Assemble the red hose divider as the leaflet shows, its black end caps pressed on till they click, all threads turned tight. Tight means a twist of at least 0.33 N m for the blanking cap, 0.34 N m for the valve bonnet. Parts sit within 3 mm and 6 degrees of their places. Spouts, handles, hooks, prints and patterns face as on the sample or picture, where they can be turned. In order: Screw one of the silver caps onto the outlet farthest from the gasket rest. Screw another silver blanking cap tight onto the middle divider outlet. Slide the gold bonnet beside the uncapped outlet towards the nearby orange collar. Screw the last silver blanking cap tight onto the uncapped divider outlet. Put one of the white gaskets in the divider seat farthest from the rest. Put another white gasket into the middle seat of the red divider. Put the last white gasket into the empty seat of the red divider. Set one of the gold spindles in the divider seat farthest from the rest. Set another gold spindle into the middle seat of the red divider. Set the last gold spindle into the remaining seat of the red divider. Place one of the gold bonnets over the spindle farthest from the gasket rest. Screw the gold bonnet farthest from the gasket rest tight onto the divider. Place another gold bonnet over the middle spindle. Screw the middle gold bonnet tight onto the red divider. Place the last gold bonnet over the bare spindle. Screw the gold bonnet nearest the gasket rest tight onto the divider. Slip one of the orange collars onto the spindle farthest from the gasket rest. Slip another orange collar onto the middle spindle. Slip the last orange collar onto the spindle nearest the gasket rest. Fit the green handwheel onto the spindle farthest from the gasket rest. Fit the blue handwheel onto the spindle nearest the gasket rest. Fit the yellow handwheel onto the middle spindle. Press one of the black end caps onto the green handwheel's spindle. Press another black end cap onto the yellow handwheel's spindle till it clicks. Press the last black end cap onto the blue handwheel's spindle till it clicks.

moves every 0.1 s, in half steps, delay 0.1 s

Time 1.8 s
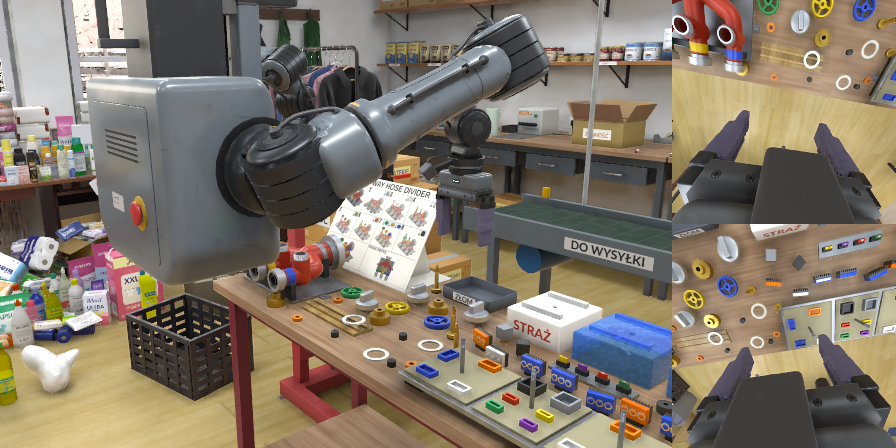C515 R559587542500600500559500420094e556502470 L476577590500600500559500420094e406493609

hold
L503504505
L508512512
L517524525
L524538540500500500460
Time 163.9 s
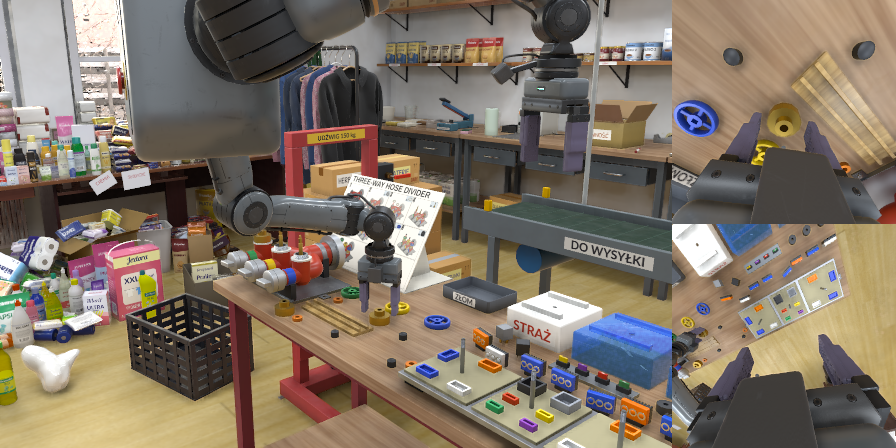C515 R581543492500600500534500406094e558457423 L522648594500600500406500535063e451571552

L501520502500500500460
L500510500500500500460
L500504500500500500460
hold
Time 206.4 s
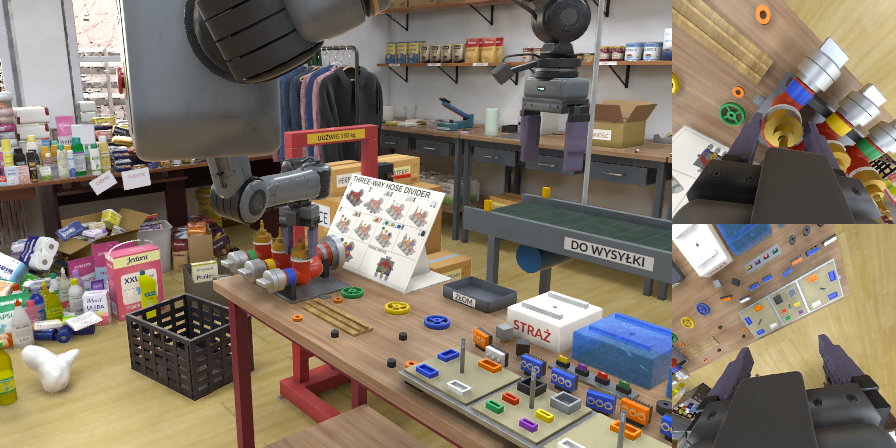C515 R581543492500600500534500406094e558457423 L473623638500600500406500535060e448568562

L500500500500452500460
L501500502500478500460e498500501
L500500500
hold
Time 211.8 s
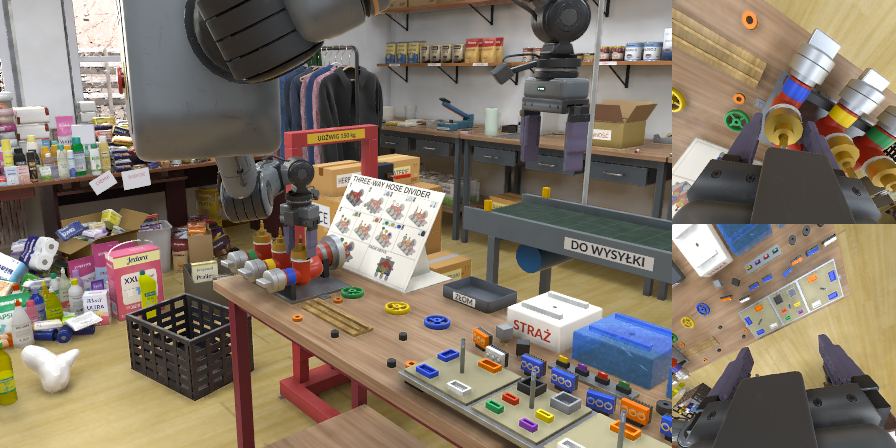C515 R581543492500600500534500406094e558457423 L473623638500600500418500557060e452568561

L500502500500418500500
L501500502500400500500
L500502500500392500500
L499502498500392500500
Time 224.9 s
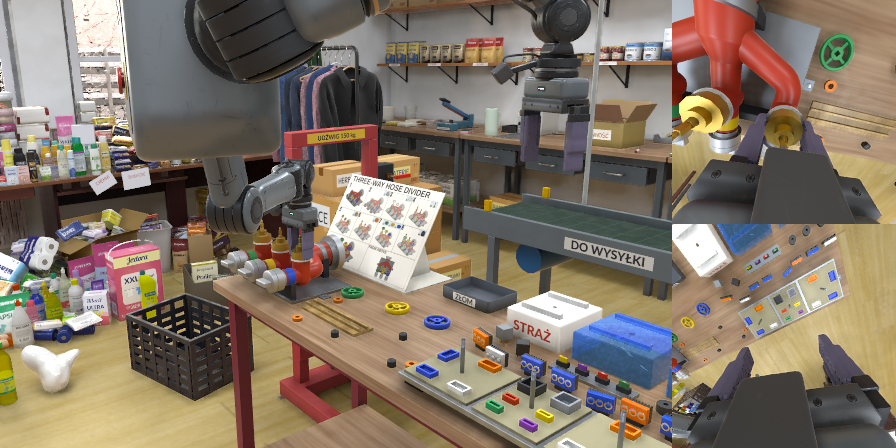C515 R582543492500600500534500406094e558457423 L473625638500600500555500417049e447572551

L498498501500564500500
L498498501500540500500
L498498501500526500500
L498498501500518500500
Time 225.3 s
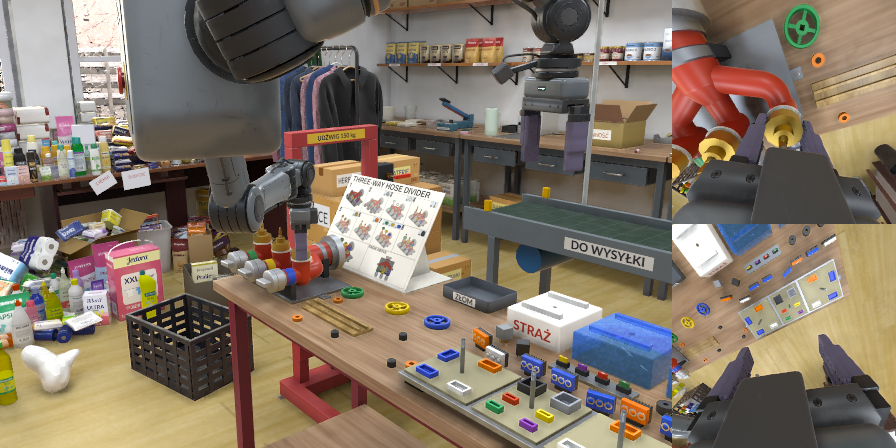C515 R582543492500600500534500406094e558457423 L473625638500600500507500400049e448572552

L498498501500518500500
L498498501500516500500
L498498501500512500500
L498498501500508500500
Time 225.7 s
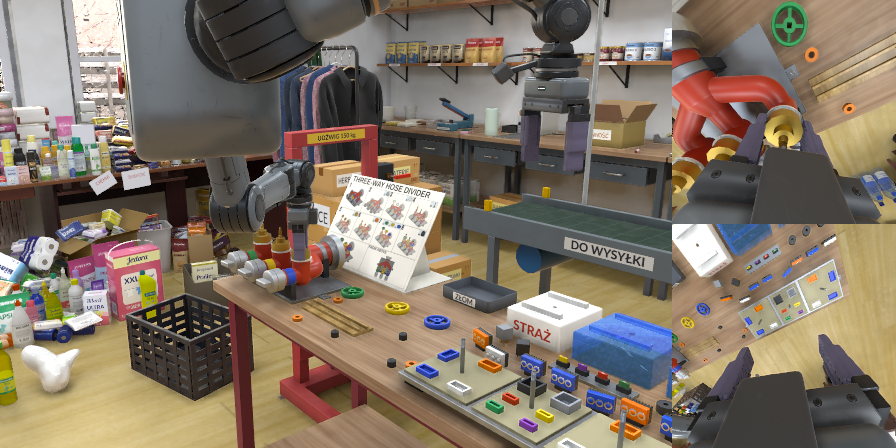C515 R582543492500600500534500406094e558457423 L473625638500600500492500400049e448572552

L498498501500506500500
L498498501500506500500
L498498501500506500500
L498498501500506500500
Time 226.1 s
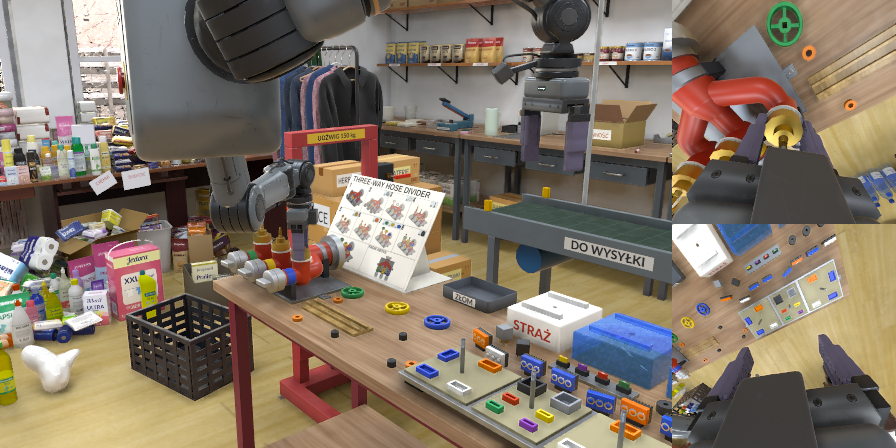C515 R582543492500600500534500406094e558457423 L473625638500600500487500401049e448572552

L498498501500508500500
L500500500500498500500
hold
hold
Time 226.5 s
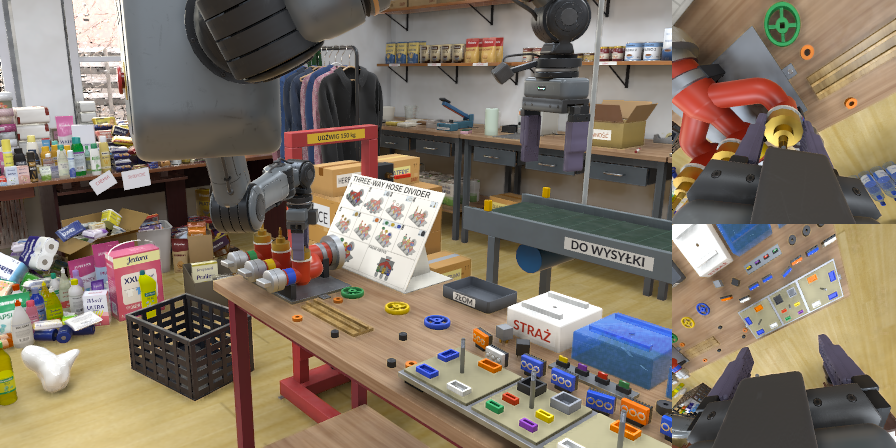C515 R581543492500600500534500406094e558457423 L473625638500600500485500401049e448572552

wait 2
L498500501500508500500
L500500500500518500500
L500500500500516500500
hold
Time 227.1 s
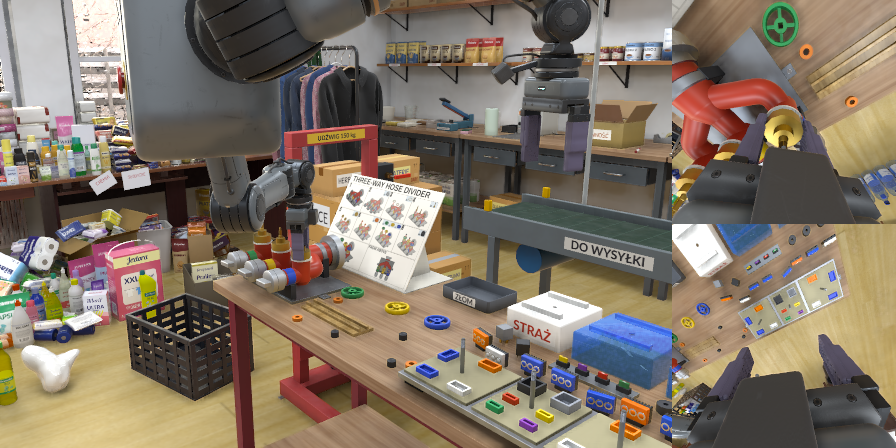C515 R582543492500600500534500406094e558457423 L473625638500600500481500402049e448571552

hold
L500500500500508500511
hold
hold
hold
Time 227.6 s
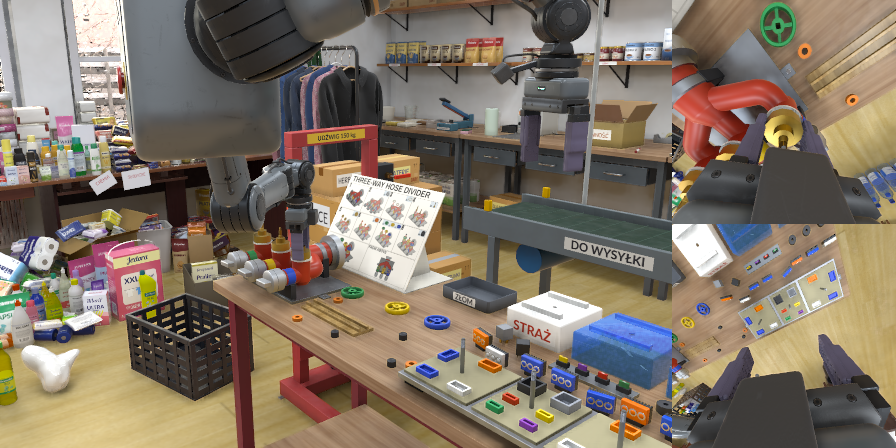C515 R581543492500600500534500406094e558457423 L473625638501600500479500402051e448571552

hold
hold
L500492500500502500500
L498480501500504500500
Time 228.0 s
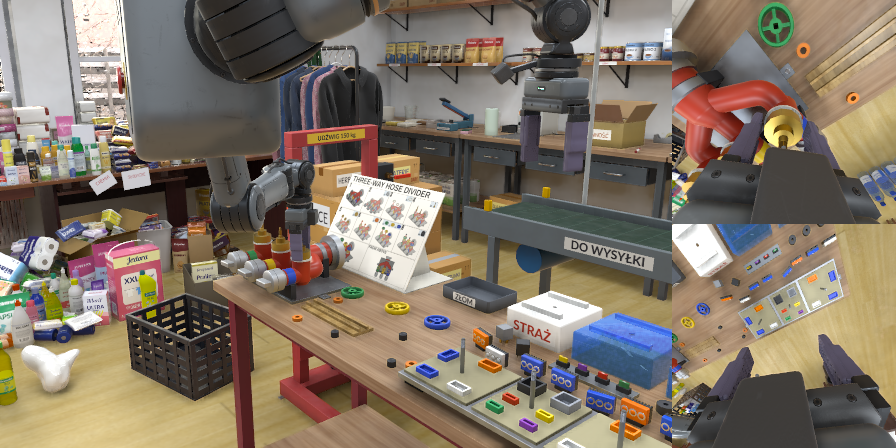C515 R581543492500600500534500406094e558457423 L473624638500600500476500403060e448571552

L500460500500516500500
L502436499500530500500
L501424484500542500479
L499428453500552500500
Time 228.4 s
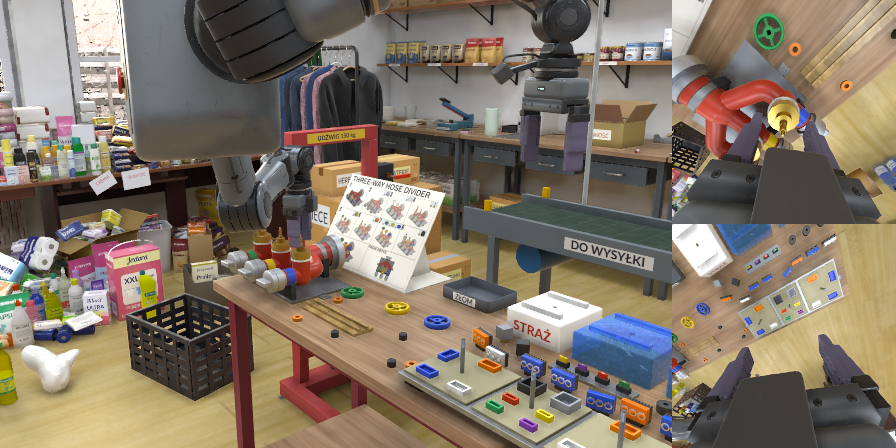C515 R581543492500600500534500406094e558457423 L473613637501600500460500408060e452571552

L500466422498550501500
L499520402499540503500
L496558397499524503500
L496570397
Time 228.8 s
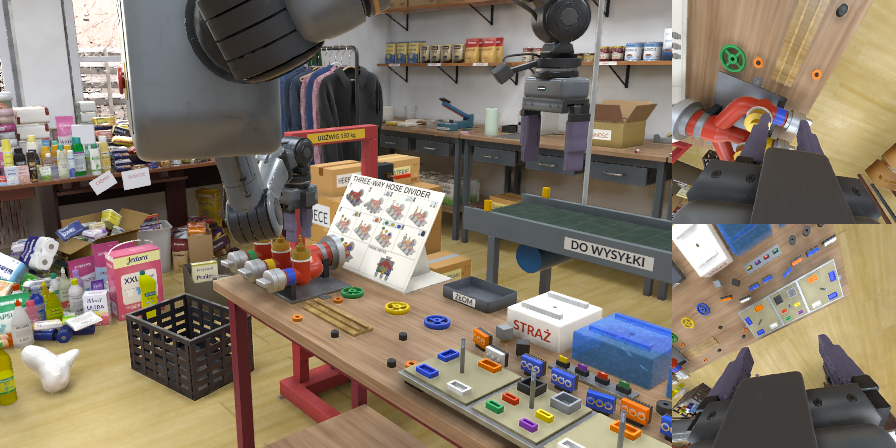C515 R582543492500600500534500406094e558457424 L473610620500600500432500426039e458573539

L498578410
L500594428499500498500
L499600452
L499594476
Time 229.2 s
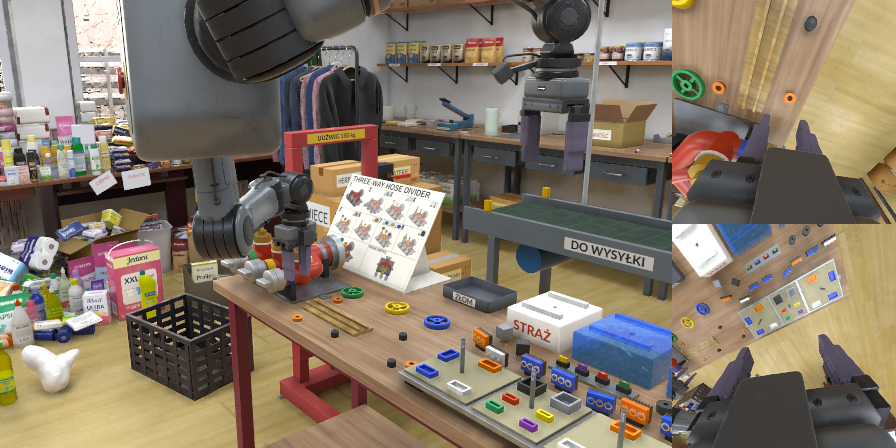C515 R581543492500600500534500406094e558457424 L473630602500600500431500428039e446575520

L500574491
L499548498
L501526502
hold
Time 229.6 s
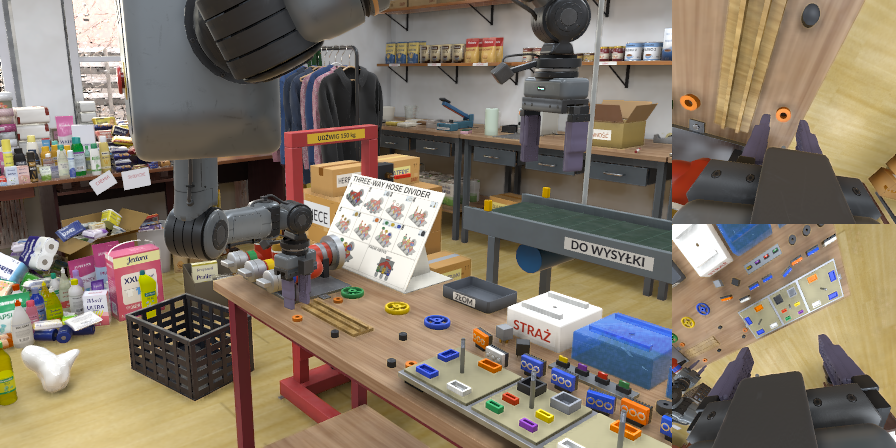C515 R581543492500600500534500406094e558457424 L472644599500600500431500428039e434575522

hold
hold
hold
L500508500
L499518498
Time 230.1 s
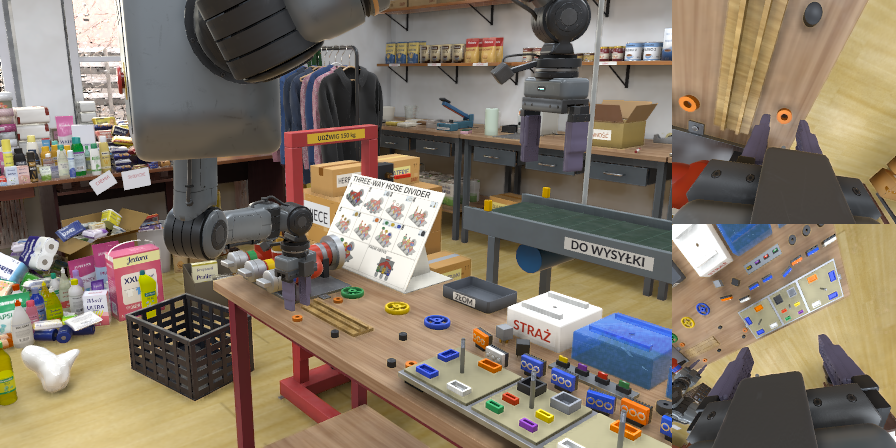C515 R581543492500600500534500406094e558457423 L473644600500600500431500428039e433575523

L499528498
L498532501
L498526501
L500518500
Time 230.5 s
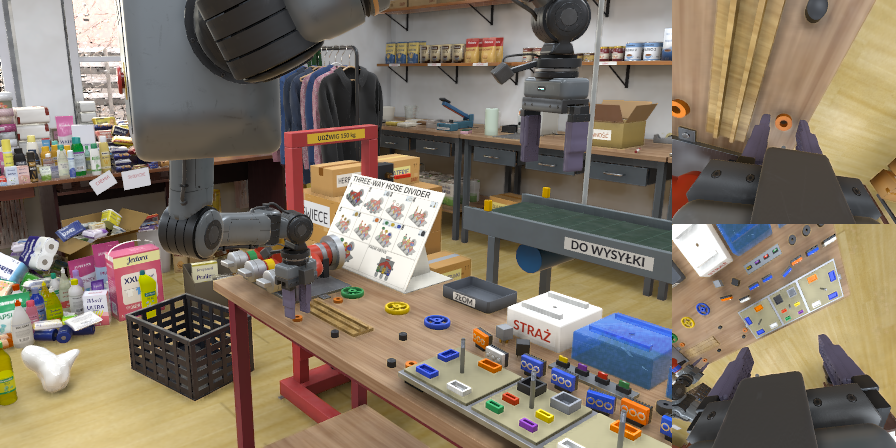C515 R581543492500600500534500406094e558457423 L473650599500600500431500428039e430575525

L500510500
hold
hold
L502500499500500500461
hold
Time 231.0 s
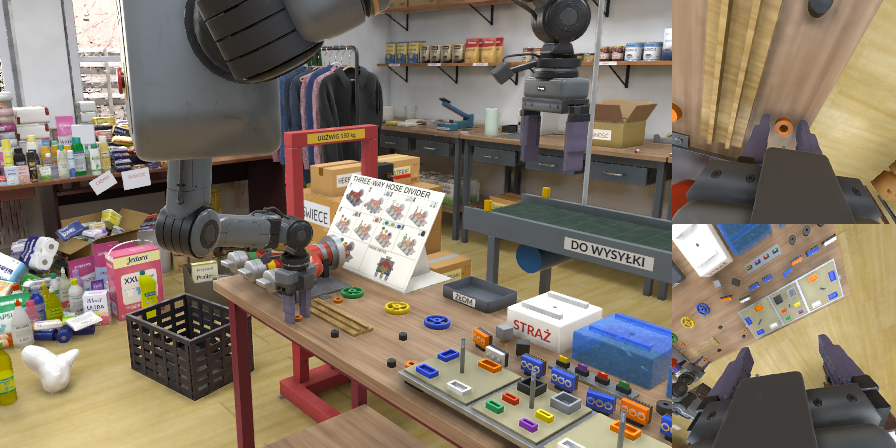C515 R581543492500600500534500406094e558457423 L472653600500600500431500428039e429575527

L500500500
hold
hold
hold
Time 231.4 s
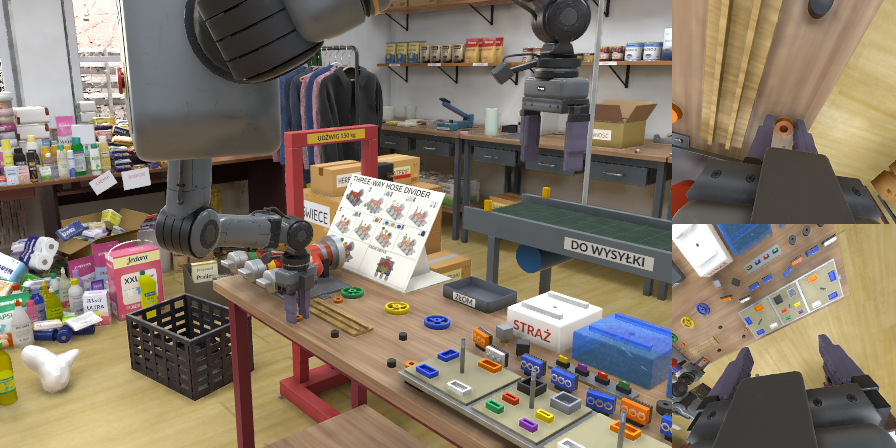C515 R581543492500600500534500406094e558457423 L473653599500600500431500428024e429575527

hold
hold
L500488500
L500474500
L501450502
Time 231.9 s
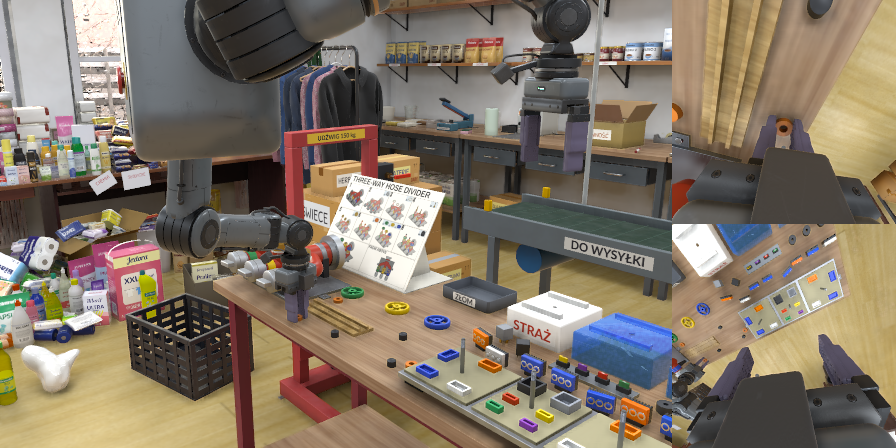C515 R581543492500600500534500406094e558457423 L472652599500600500431500428023e429575526

L499428507
L494412523500492500500
L485406543501486502500
L475418566499482503500
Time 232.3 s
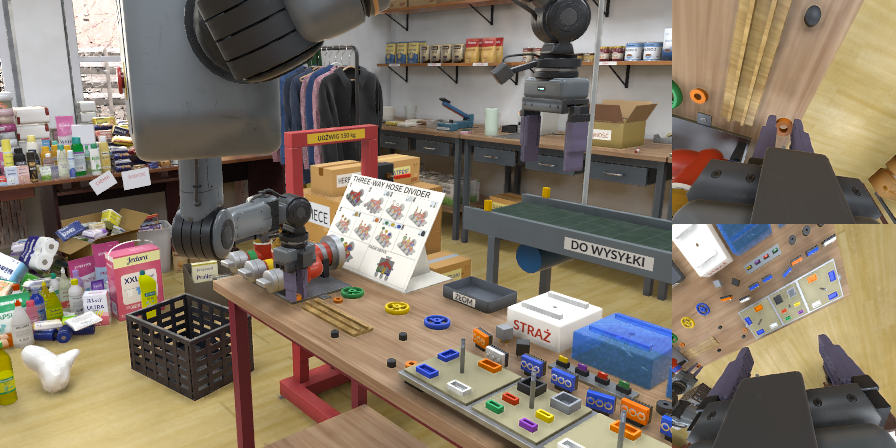C515 R581543492500600500534500406094e558457423 L472637602501600500433501426023e439576521

L466434586498480501500
L463444596500480500500
L464452600501482502500
L463454601501480502500
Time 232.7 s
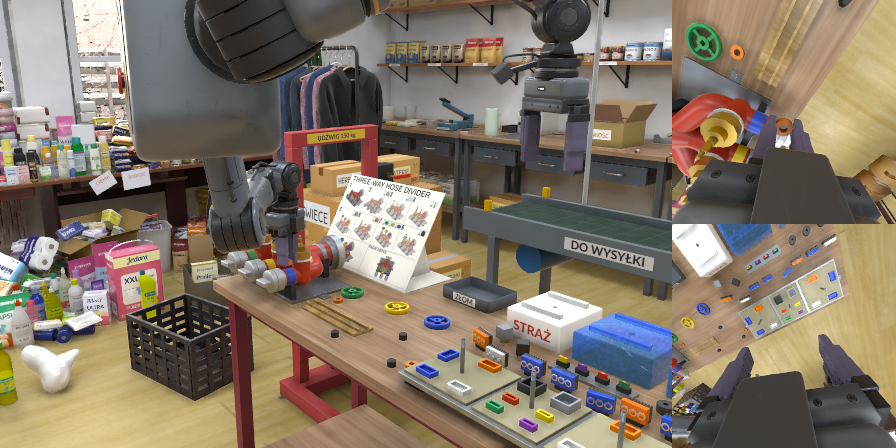C515 R582543492500600500534500406094e558457423 L465621619500600500444500417023e452575534

L463452601500480500500
L464454598500480500500
L464454598502482499500
L462454599502482499500
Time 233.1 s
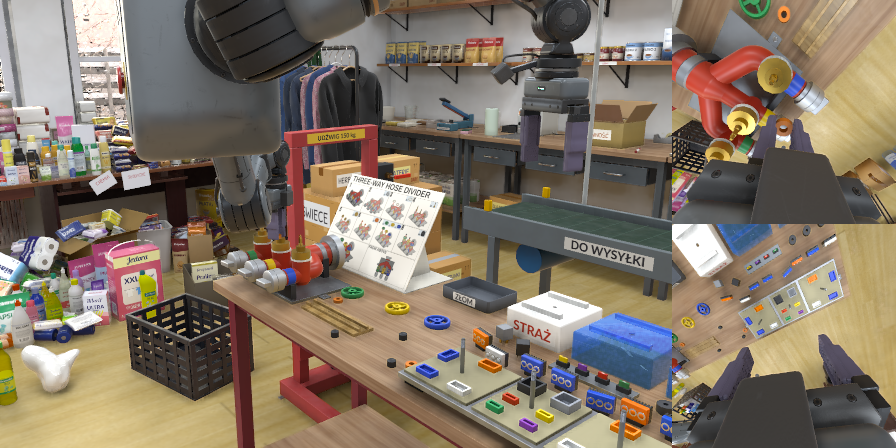C515 R581543492500600500534500406094e558457423 L457611642500600499457499409023e451570555

L463454601501480502500
L464456600501480502500
L464462595502482499500
L469488582502490499500
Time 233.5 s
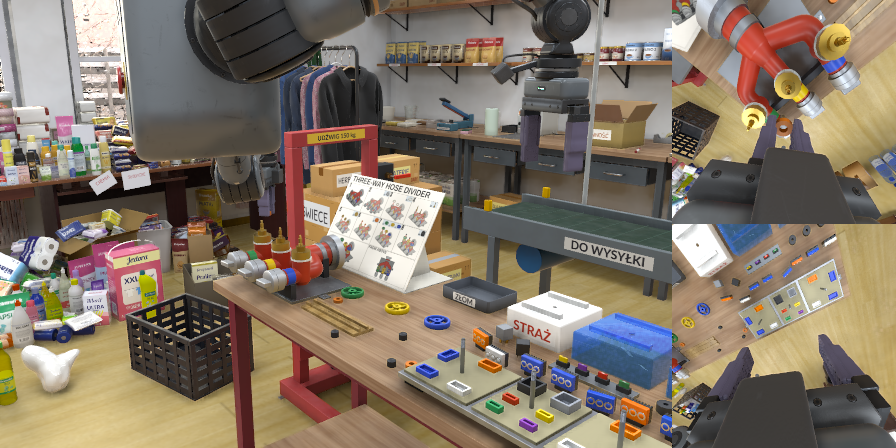C515 R581543492500600500534500406094e558457423 L449601664500600499471499404023e446559577

L477516562
L487528533
L496528511
L502520499500498500500
